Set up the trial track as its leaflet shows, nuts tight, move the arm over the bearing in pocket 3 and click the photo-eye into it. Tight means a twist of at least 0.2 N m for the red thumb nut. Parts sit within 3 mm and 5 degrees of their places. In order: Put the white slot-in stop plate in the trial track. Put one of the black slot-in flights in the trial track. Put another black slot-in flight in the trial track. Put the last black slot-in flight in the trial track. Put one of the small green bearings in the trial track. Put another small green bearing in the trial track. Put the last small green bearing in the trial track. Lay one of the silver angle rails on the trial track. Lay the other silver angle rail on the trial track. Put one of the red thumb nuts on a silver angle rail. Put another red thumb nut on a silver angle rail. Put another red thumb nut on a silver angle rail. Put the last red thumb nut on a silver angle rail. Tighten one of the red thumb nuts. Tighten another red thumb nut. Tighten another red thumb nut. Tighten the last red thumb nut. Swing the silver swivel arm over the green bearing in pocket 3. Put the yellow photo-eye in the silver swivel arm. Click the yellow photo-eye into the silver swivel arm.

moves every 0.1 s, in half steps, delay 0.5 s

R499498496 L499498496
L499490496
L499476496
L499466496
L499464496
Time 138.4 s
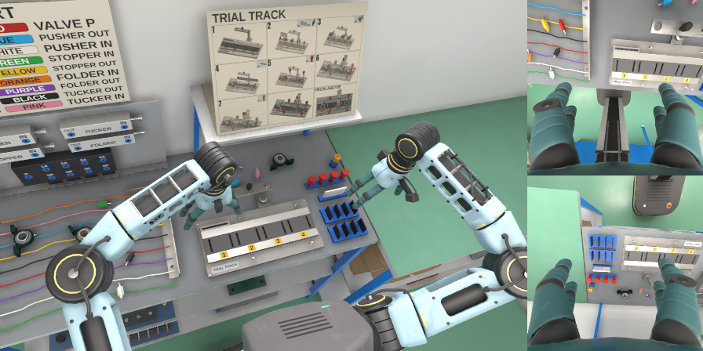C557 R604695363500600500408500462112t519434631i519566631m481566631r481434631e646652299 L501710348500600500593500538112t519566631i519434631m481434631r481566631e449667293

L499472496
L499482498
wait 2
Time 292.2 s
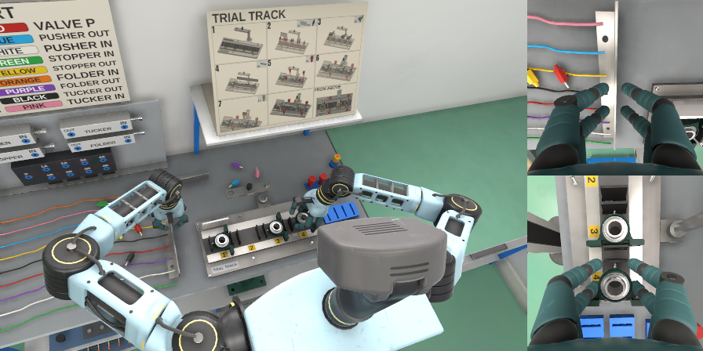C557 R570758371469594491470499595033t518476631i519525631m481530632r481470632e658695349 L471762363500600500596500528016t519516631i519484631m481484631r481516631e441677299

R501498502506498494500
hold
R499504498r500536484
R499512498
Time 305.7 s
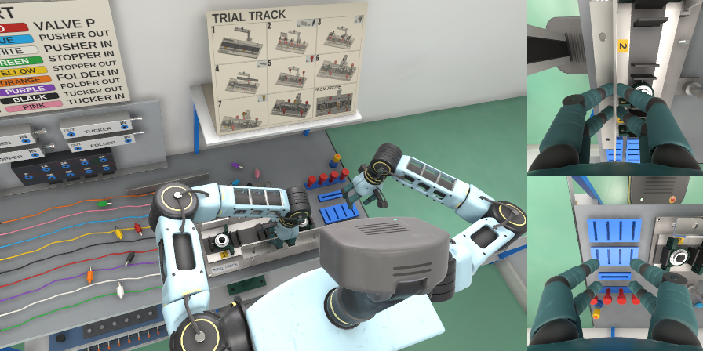C557 R612741383500600500405500468039t518472631i519527631m481528631r481472631e672679337 L553755351500600500469500595000t519506630i519493631m481493631r481507630e481680331

L501522497492500496500
L501528497492500496500
L501528497
L499526498
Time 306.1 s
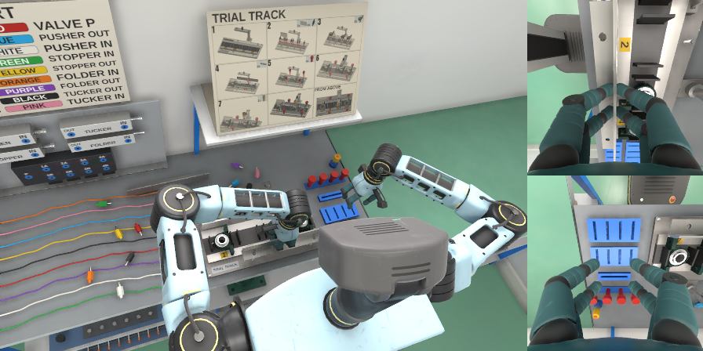C557 R612741383500600500405500468039t518472631i519527631m481528631r481472631e672679337 L553755351499600500469500595000t519506630i519493631m481493631r481507630e482680331

L499524496
L499522496
L499520498
L499518498
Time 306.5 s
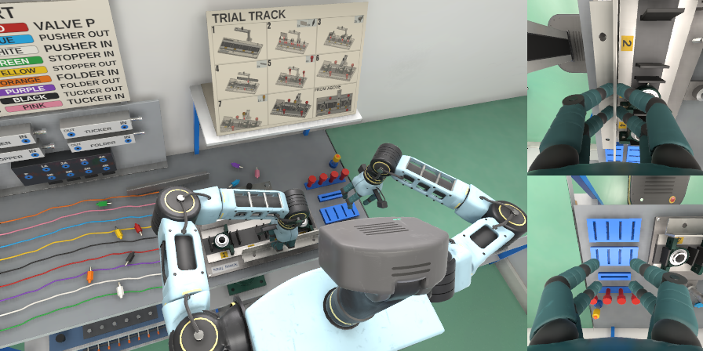C557 R612741383500600500405500468039t518472631i519527631m481528631r481472631e672679337 L553759351501600496469504595000t519506630i519493631m481493631r481507630e482683331

L499518498
L497518497
L497516497
L497510497
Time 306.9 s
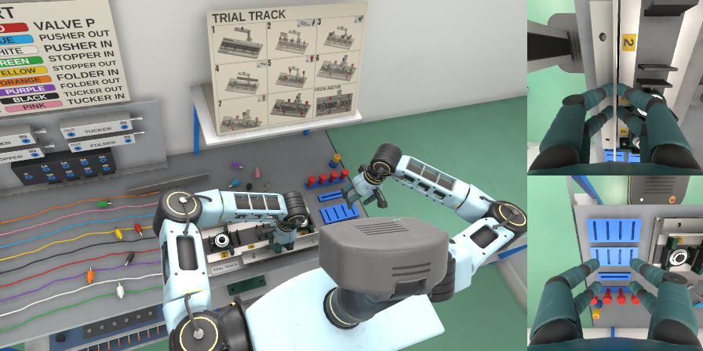C557 R612741383500600500405500468039t518472631i519527631m481528631r481472631e672679337 L553764351501600496469504595000t519506630i519493631m481493631r481507630e483685331

L499504498
hold
L499500498
hold
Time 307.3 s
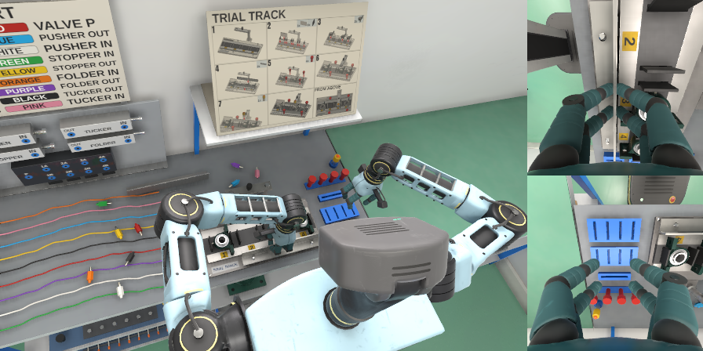C557 R612741383500600500405500468039t518472631i519527631m481528631r481472631e672679337 L553767351501600496469504595000t519506630i519493631m481493631r481507630e484687331

hold
Lt500486493i500522487m500521488r500479488
Lt500501500i500501500m500500501r500501500
Lt500502500i500498500m500498500r500502500
Lt500504500i500496500m500496500r500504500
Li500496499m500496499
Lt500503500r500503500
Li500498500m500498500
Lt500502500i500498500m500498500r500502500
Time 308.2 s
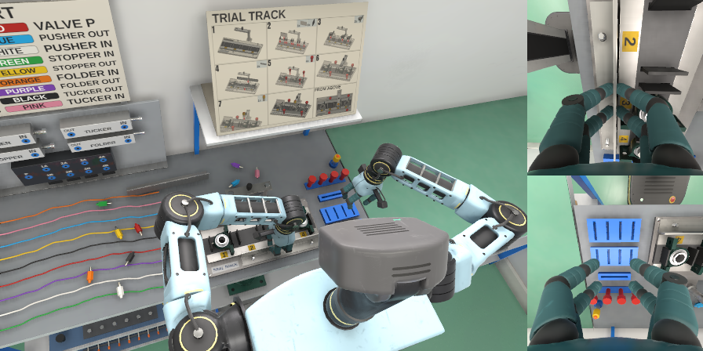C557 R612741383500600500405500468039t518472631i519527631m481528631r481472631e672679337 L553767351501600496469504595001t519509630i519491631m481491631r481509631e484687330

Lr500502500
L499500496
Lt500501500
Lt500501500
L501498496t500501500
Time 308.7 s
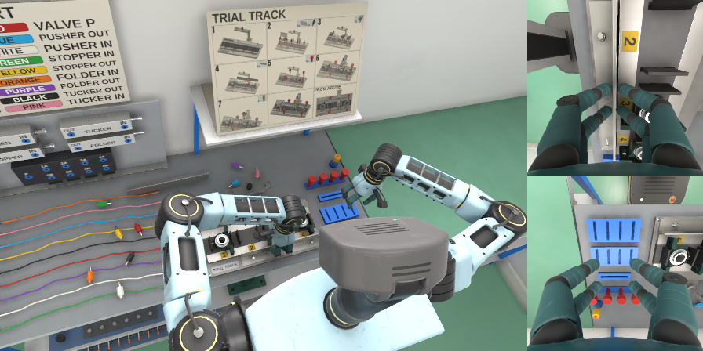C557 R612741383500600500405500468039t518472631i519527631m481528631r481472631e672679337 L553767351501600496469504595010t519513630i519487631m481487631r481513631e484687330

Lt500500501
L501498496
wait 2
L499482496t500502500i500498500m500498500r500502500
L493464498501502502500
L465450508508506504500
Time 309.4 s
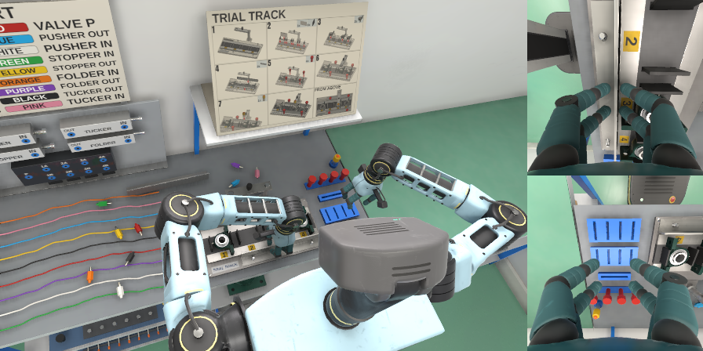C557 R612741383500600500405500468039t518472631i519527631m481528631r481472631e672679337 L553767351501600496469504595011t519514631i519486631m481486631r481514631e484687330

L432450518515510508500e449450494
L400456529520510510500e432446485
L380462538525502511500
L372472547523486507500
L368482554522468501500
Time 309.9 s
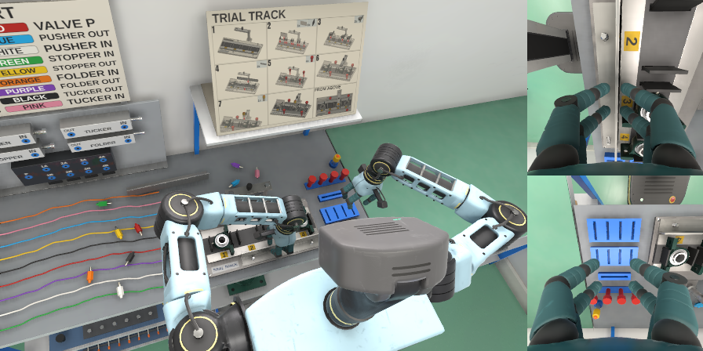C557 R612741383500600500405500468039t518472631i519527631m481528631r481472631e672679337 L553764351501600497470504595014t519515631i519485631m481485631r481515631e482685331

L368492559520450496500
L367498563518438492500
L369502563517432488500
L368504565516430486500
